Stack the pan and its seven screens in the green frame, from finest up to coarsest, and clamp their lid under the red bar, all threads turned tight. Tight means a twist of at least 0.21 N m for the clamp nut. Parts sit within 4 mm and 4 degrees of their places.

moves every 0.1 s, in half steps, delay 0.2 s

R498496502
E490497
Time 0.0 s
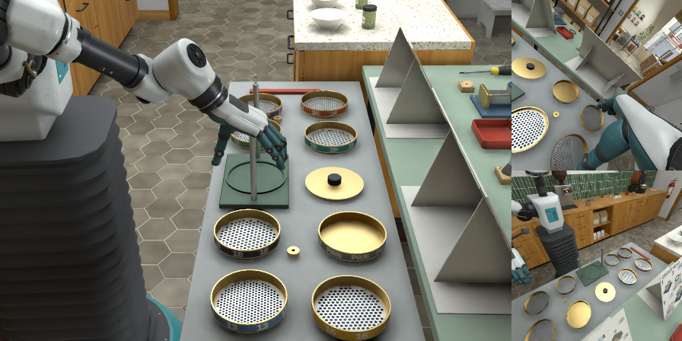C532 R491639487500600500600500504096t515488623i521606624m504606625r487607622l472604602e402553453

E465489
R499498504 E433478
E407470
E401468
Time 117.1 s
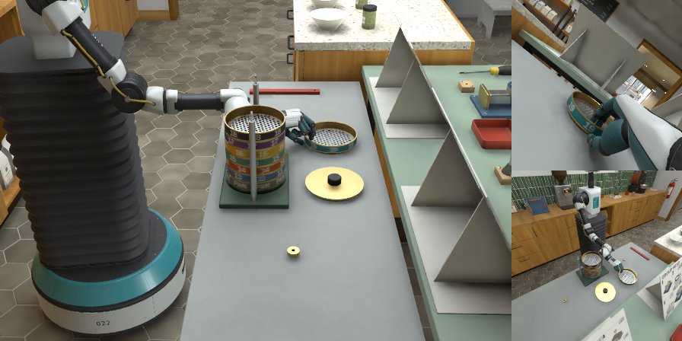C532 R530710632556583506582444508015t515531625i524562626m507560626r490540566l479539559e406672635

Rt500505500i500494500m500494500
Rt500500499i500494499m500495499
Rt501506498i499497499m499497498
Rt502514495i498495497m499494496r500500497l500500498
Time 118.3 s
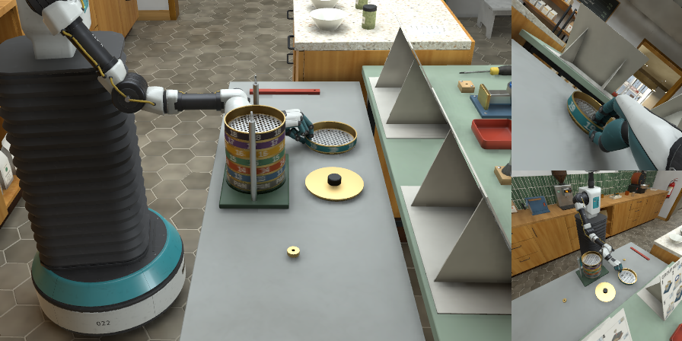C532 R530710632556583506582444508000t514538624i523554625m506553625r490540560l479540555e406672635

hold
R499492502
Rr500501499l500501499
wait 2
R496460501r500501499l500501499
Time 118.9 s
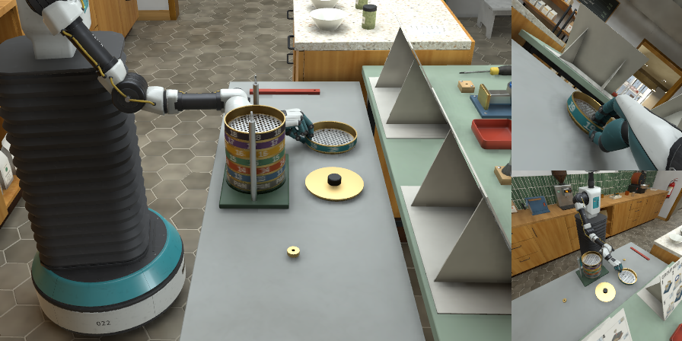C532 R531710632556583506582444508000t514538624i523554625m506553626r490541557l478541552e406672635

R496426501
R498396500
R497388503
R499378502
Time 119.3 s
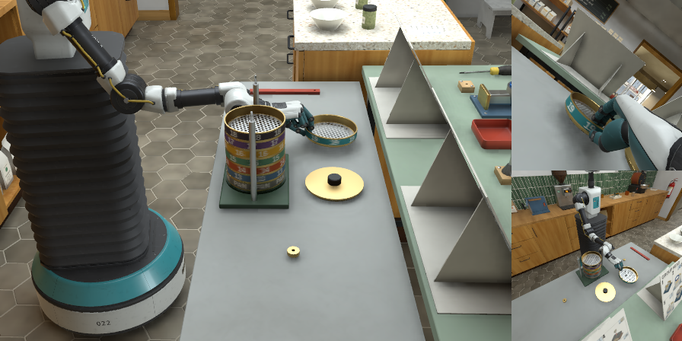C532 R530702632556583506582444508001t514538624i523554625m506554626r490542556l478542551e405672635

R498372500
R495370497
R490370494
R482372486
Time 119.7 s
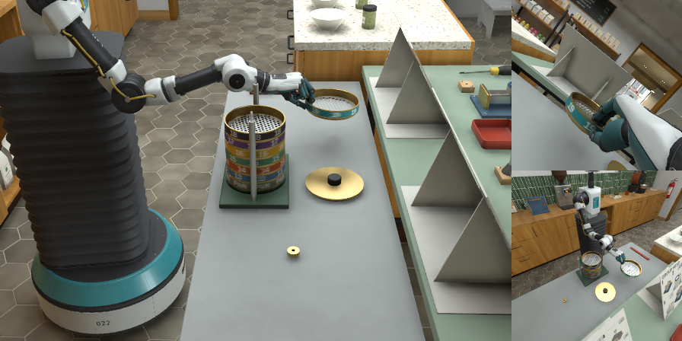C532 R530679632556583506582444508001t514538624i523554625m506554626r490542556l478542551e406672634

R472376478
R460382465
R452390458t503518493m499489493r499501500
R449396453
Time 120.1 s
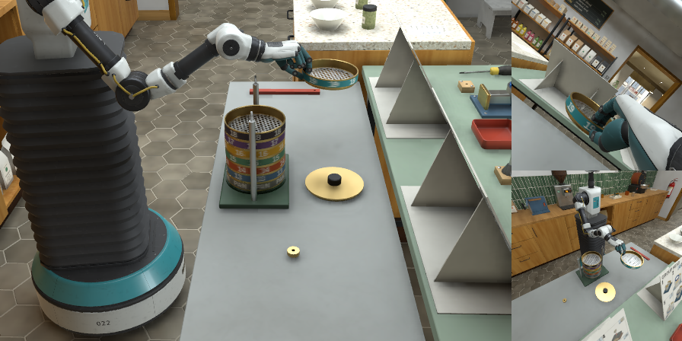C532 R528658629556583505582444508001t514538624i523554625m506554626r490542556l478542551e410668630

R452406456
R466438473
hold
R497492503
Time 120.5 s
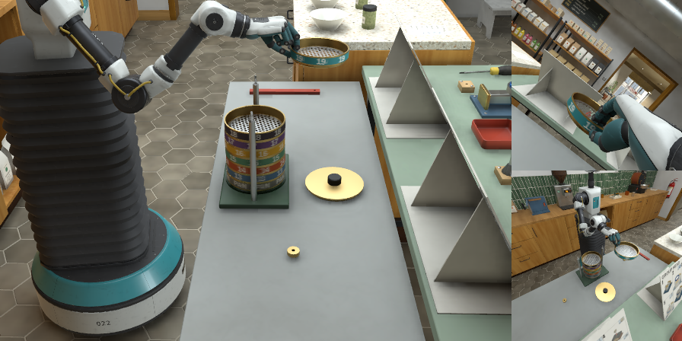C532 R518638620556583505582444508000t514538624i523554625m506553625r490543556l478542551e412664618

hold
hold
B499502496
B495506483
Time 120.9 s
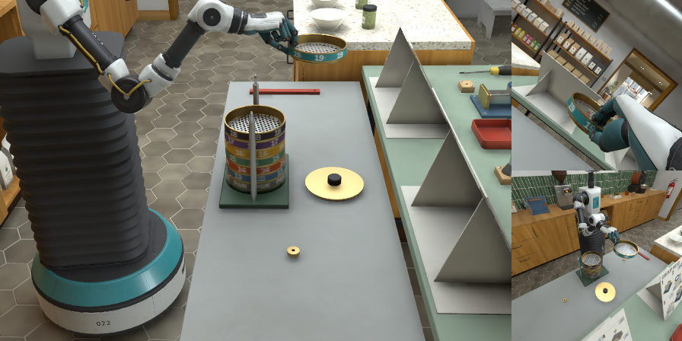C532 R517635619556583506582444508000t514538624i523554625m506553625r490543556l478542551e412663615

B490512465
B486518449
B483523438
B482524435
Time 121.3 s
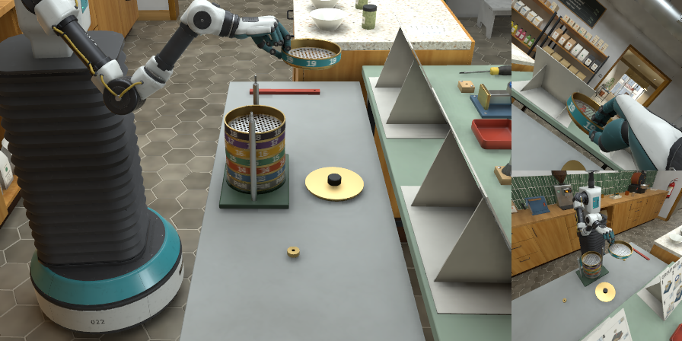C532 R512636613556583503583444504000t514538624i523554625m506553625r490543556l478542551e406663615

B483523438
B485519446
R504500498499500498500 B489514460
B495507480
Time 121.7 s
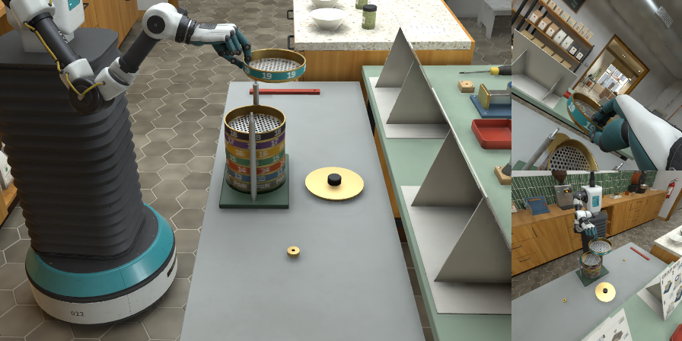C532 R485635593556583492582444488000t514538624i523554625m506553625r490543556l478542551e385663615

hold
hold
hold
hold
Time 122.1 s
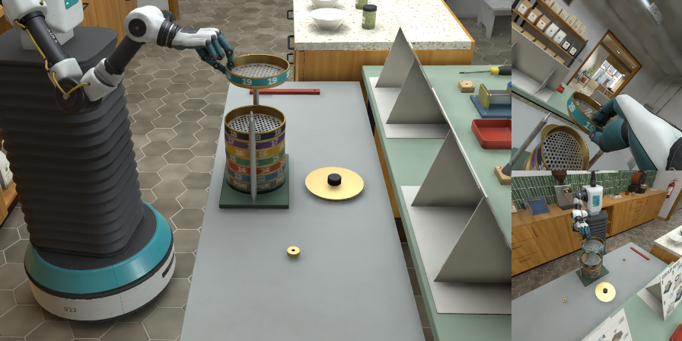C532 R478635588556582488581443484000t514538624i523554625m506553625r490543556l478542551e376663616

hold
hold
hold
hold
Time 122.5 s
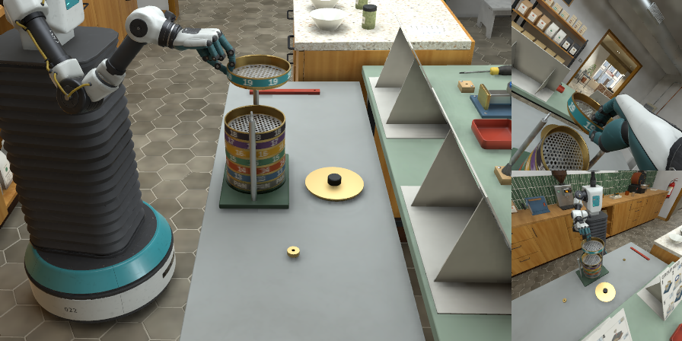C532 R478635588555582488581443484000t514538624i523554625m506553625r490543556l478542551e377663616

R479534492
R462572483
R462600483
R477592493
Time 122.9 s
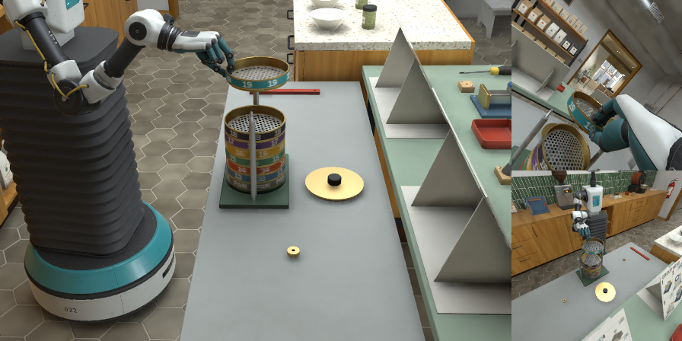C532 R477640587555583488581444484000t514538624i523554625m506553625r490543556l478542551e375664615

R491560501
R498524504
hold
hold
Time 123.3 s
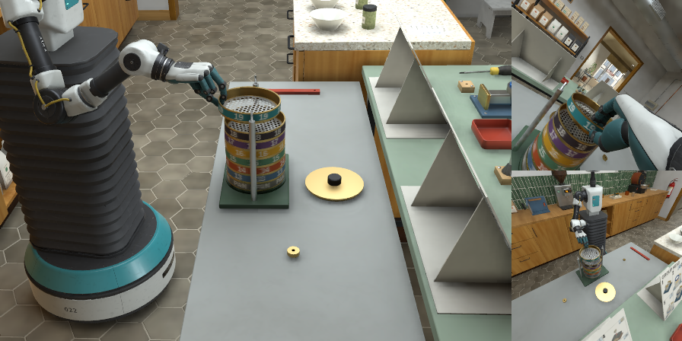C532 R472656585555582489581443484000t514538624i523554625m506553625r490543556l478542551e361670614

hold
hold
hold
R498496504
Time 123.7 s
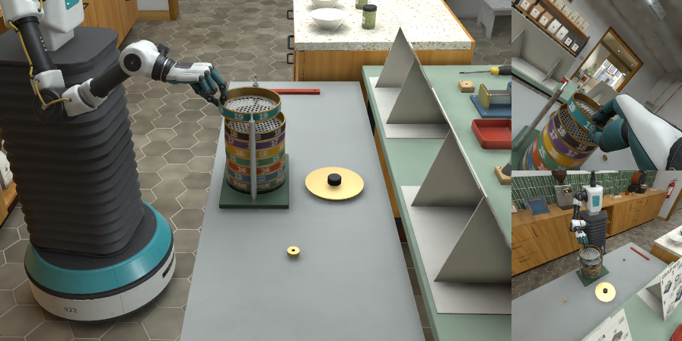C532 R473656585555582489581443484000t514538624i523554625m506553625r490543556l478542551e361670614

hold
hold
R514512503501498483500
R525530506501498471500
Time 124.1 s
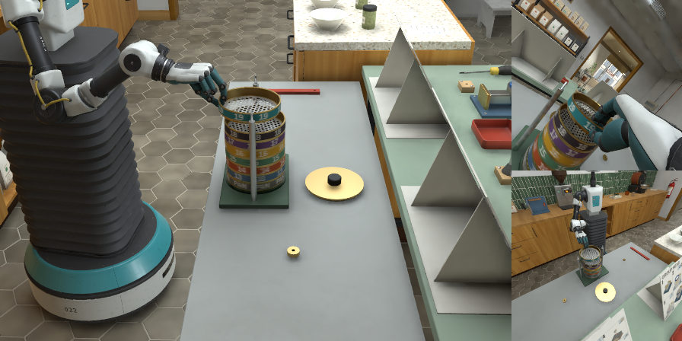C532 R472656585555582489581443484000t514538624i523554625m506553625r490543556l478542551e360670614

R519542505502498476500
R505532504
R492516502
R487504506498500501500
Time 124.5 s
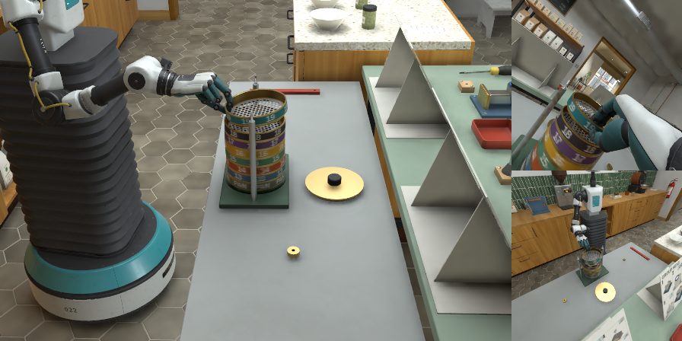C532 R477662585566575490573434484000t514538624i523554625m506553625r490543556l478542551e358673617

R489498505500500507500
R495498503501500513500t501517494i498491497
R501494502503500517500
R502494503503500517500
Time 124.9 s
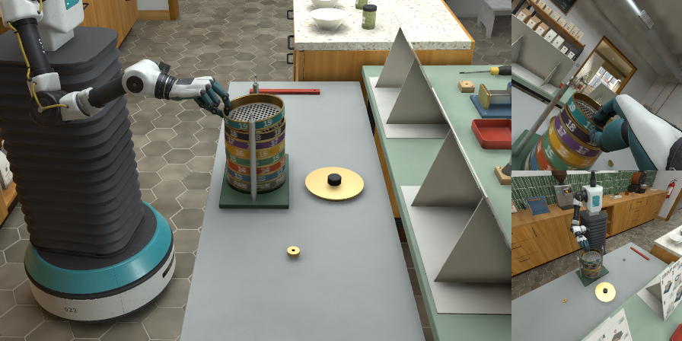C532 R475664586563577490575436484000t514539624i523554625m506553625r490543556l478542551e356674617

R501496502502500515500
R501496502501500509500
hold
R501498502
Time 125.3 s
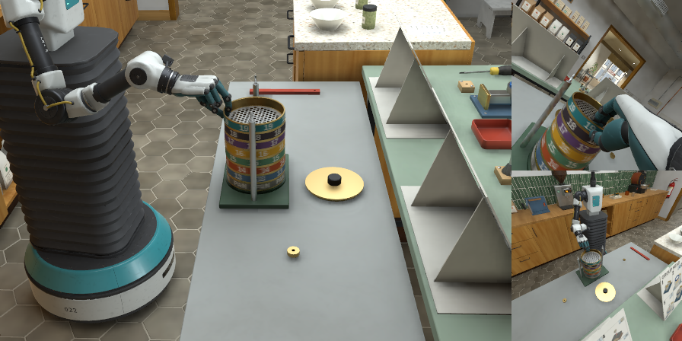C532 R475664586555583492582445483000t514539624i523554625m506553625r490543556l478542551e360672617

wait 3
R499496503500500500500t501509497i499495498m500495497
Rt501500500i500499500m500499500
R499494503t500498500i500502500m500502500
Rt500496500i500504500m500504500
